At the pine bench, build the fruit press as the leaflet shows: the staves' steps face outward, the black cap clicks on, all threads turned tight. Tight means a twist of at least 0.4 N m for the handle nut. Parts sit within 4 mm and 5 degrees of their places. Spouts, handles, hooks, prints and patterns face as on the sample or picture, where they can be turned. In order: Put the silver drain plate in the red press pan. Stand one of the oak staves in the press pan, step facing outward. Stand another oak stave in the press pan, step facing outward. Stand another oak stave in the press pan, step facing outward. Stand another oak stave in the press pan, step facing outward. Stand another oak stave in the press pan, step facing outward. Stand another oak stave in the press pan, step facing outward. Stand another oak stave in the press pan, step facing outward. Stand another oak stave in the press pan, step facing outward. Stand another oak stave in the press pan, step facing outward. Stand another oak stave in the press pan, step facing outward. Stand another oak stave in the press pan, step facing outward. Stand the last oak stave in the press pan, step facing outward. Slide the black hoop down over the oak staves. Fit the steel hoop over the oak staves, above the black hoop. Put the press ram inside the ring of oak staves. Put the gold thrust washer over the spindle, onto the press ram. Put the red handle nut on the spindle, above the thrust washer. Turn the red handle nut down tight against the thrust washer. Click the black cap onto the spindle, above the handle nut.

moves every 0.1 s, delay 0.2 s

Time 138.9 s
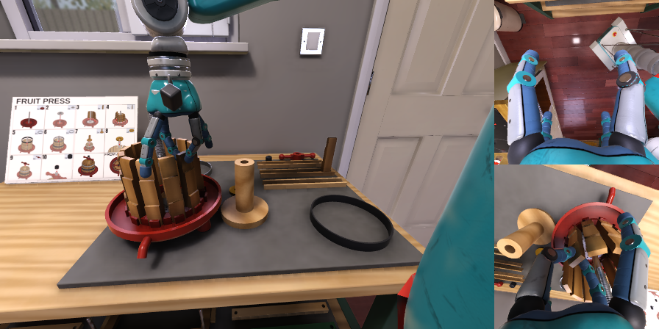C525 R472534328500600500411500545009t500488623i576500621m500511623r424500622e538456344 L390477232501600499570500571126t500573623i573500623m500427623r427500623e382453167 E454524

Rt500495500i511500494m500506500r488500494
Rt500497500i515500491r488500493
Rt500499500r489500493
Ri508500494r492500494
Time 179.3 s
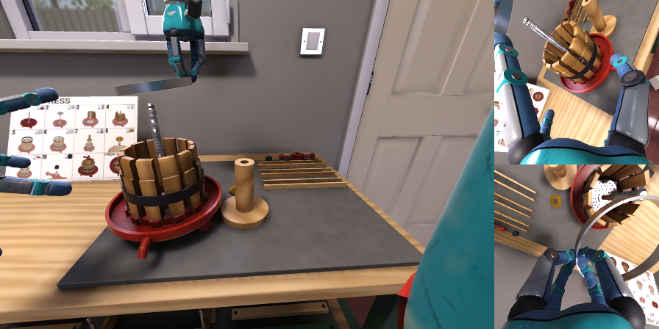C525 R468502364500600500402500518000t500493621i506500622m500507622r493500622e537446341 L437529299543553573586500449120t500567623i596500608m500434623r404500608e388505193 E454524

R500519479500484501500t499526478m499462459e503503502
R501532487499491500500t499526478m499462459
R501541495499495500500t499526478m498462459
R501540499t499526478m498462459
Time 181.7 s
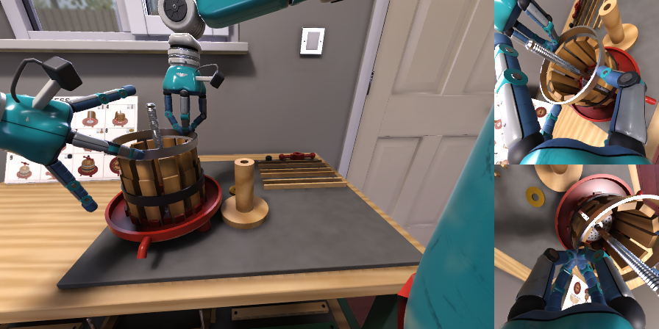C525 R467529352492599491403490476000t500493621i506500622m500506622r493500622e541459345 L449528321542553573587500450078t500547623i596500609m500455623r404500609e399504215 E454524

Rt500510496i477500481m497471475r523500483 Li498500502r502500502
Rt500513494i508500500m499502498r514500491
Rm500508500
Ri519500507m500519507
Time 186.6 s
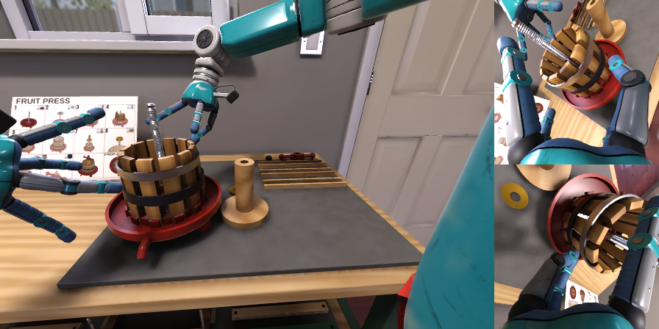C525 R469533357478591465407470481089t500496624i599500606m500598606r494500621e546469348 L442534308548543576584501446117t500566623i593500612m500436623r407500612e394512199 E454524

R501479499i499500500 L481481467515505495500
L484484471513504495500
Ri499500501 L491490483508503497500
L498495494
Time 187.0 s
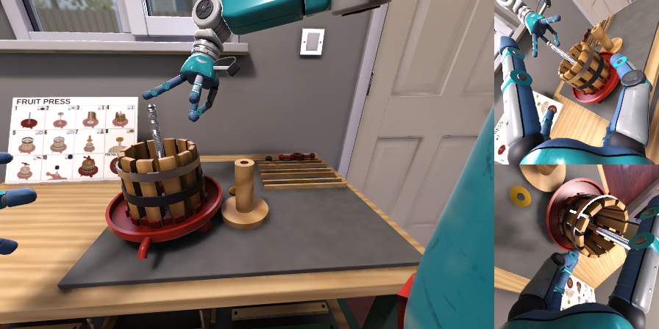C525 R470521358478591465406470481089t500496624i600500605m500599606r494500621e548463347 L433526294557520580581506441120t500567623i593500612m500434623r407500612e393521180 E454524

Ri501500499 L501498500
hold
hold
hold
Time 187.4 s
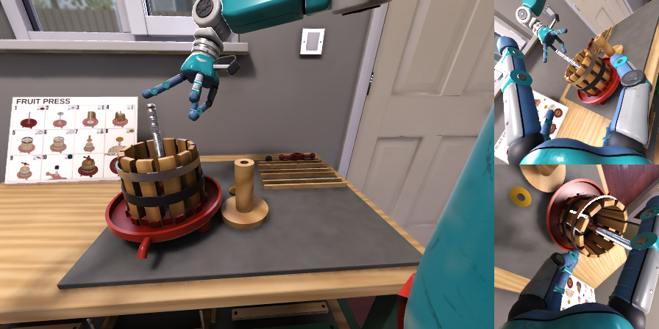C525 R470521357478591465406470481089t500496624i599500606m500599606r494500621e548463347 L430523289559513580579508440120t500567623i593500612m500434623r407500612e396525175 E454524

hold
L502499500
hold
L501499500
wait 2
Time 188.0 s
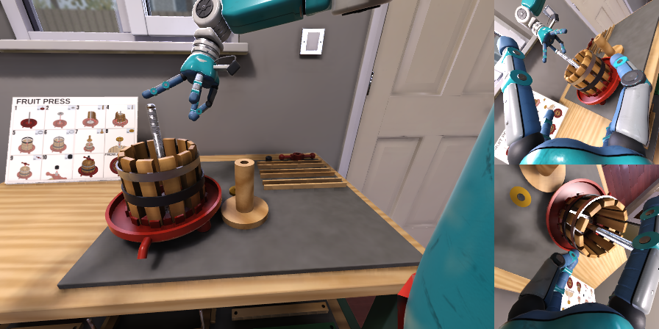C525 R470521357478591465406470481089t500496624i597500607m500599606r494500621e548463347 L431524289559513580579508440120t500567623i593500612m500434623r407500612e396525175 E454524

R503487498t500491499i444500518m500446519r482500501
R507480495502500499500t500474499i435500516m500434518r474500502
R520491486507499496500i441500511r475500502
R534509478512499492500t500479500m500468499
R540519474515499491500t500491499e532486496
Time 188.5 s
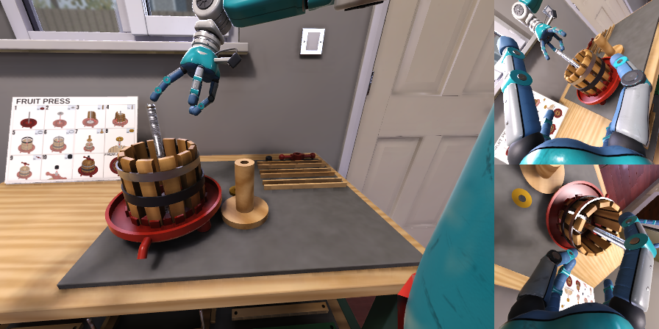C525 R471517357478591466406471481062t500489624i562500624m500564624r484500622e549461347 L431524289559513580579508440120t500567623i593500612m500434623r407500612e396525175 E454524

R541524472515499491500r498500500e528488495
R540524472513499491500
R537523474512499492500
R528521481509500494500
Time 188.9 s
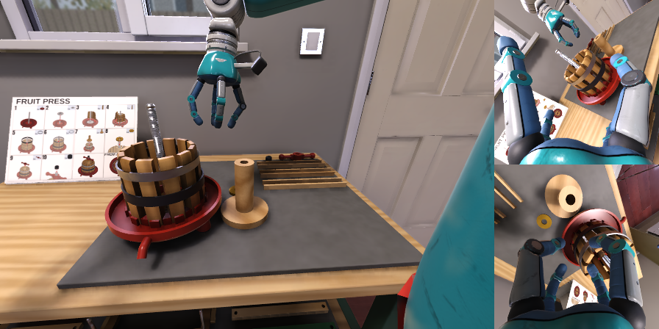C525 R487524347490598485404487475051t500469623i533500623m500533624r468500623e562455345 L431523290559513580579508440120t500567623i593500612m500434623r407500612e396525176 E454524

R519519487506500496500
R509511493
R503503497501500499500
hold
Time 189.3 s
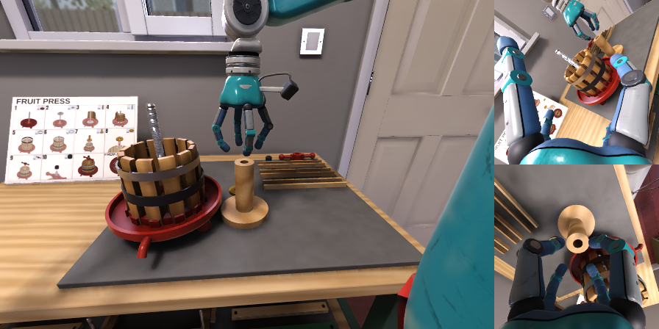C525 R499534338499600499404499474051t500468623i532500623m500532623r468500623e568455345 L431523290559513580579508440120t500567623i593500612m500434623r407500612e396525176 E454524

hold
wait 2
R500499500
hold
hold
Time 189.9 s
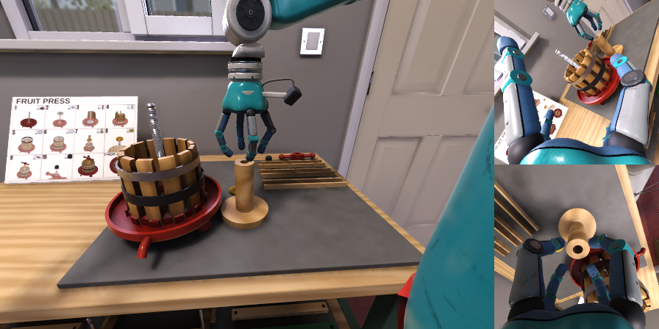C525 R500535338500600500404500474051t500468623i532500623m500532623r468500623e568456345 L431523289559513580579508440120t500567623i593500612m500434623r407500612e396525176 E454524

R501499500
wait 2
R500507498
R499515497
R499517497
R500515499
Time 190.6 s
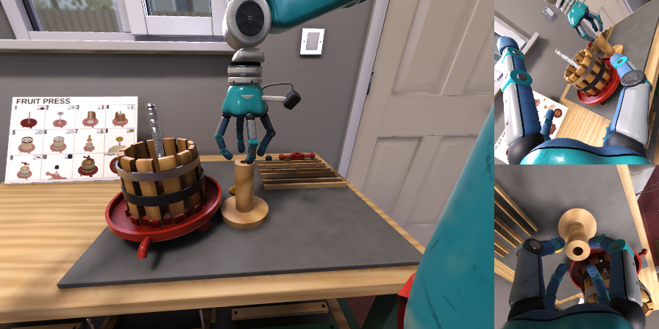C525 R500538338500600500404500473051t500468623i532500623m500532623r468500623e567456345 L431523289559513580579508440120t500567623i593500612m500434623r407500612e396525176 E454524

R501509499
hold
hold
R500498500
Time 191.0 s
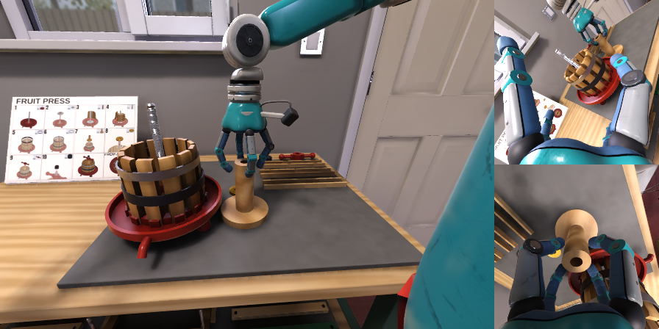C525 R500543337500600500404500473051t500468623i532500623m500532623r468500623e566459346 L431523289559513580579508440120t500567623i593500612m500434623r407500612e396525175 E454524

Rt500504500i496500500m500495500r504500500
Ri495500500m500494500r505500500
Rt500504500
Rt500504500i495500500m500494500r505500500
Rt500504500i495500500m500494500r505500500
Rt500504500i495500500m500494500r505500500
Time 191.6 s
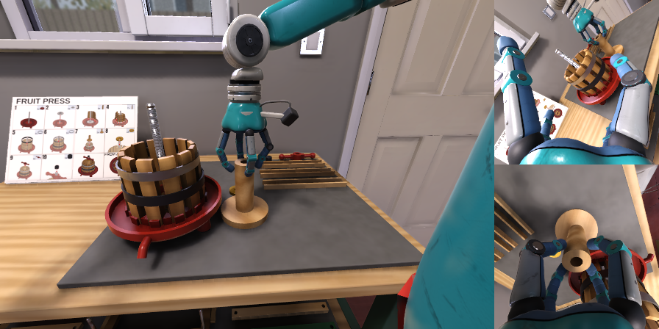C525 R500543337500600500404500473042t500472623i528500623m500528623r472500623e566459346 L431523289559513580579508440120t500567623i593500612m500434623r407500612e396525176 E454524

Rt500504500i495500500m500499499r501500500
Rt500501500i499500500m500497499r502500500
Rt500510496i485500493m500482492r517500493
Rt500520489i471500483m500468482r531500482
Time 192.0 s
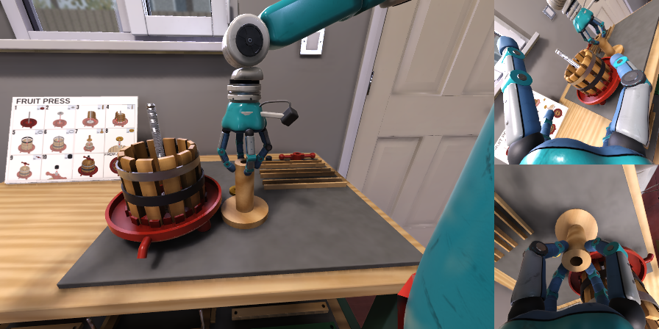C525 R500543337500600500404500473036t500475623i524500623m500525624r475500624e566459346 L431523289559513580579508440120t500567623i593500612m500434623r407500612e396525176 E454524

R501497499t500527484i463500475m500461473r538500474
R504485499
R507472499t500525485i465500476m500463474
R508466499r536500476e513483493
